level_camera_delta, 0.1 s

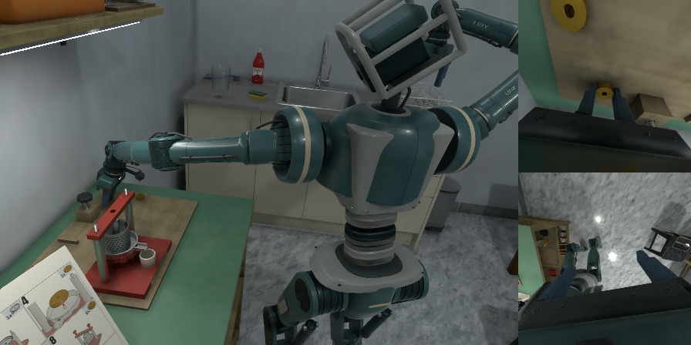R 543 242 1100, 0 100 0, 97 0 25, 110. L -467 707 995, -29 96 3, -10 0 -99, 29. Base. Camera 1533, 4 49 87, 100 -8 0

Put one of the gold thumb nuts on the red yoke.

L500493499500500500491 B500500500
